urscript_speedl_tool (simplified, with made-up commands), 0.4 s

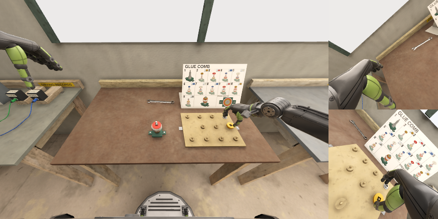R 375 487 392, 0 100 1, -29 -1 96, 60, tips 16 9 125, 24 84 125, 6 84 125, -10 40 66, -22 39 59. L -391 180 331, 0 100 0, 0 0 -100, 96, tips 15 12 123, 21 -106 124, 4 -106 125, -13 -107 122, -28 -104 102. Base. Head 0 46. Camera 561, 0 72 70, 100 0 0

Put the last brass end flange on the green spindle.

right: speedl(in_tool([-0.061, -0.012, 0.038, 0.00, 0.00, -0.01]), a=5)
right: rq_move(95)
right: set_thumb([0.000, 0.000, 0.000])
right: set_index([0.000, 0.000, 0.000])
right: set_middle([0.000, 0.000, 0.000])
right: set_ring([0.000, 0.000, 0.000])
right: set_little([0.000, 0.000, 0.000])
left: speedl(in_tool([0.001, 0.000, 0.000, 0.00, 0.00, 0.00]), a=5)
left: rq_move(0)
left: set_thumb([0.000, 0.000, 0.000])
left: set_index([0.000, 0.000, 0.000])
left: set_middle([0.000, 0.000, 0.000])
left: set_ring([0.000, 0.000, 0.000])
left: set_little([0.000, 0.000, 0.000])
set_base([0.000, 0.000, 0.000])
set_head([0.00, 0.00])
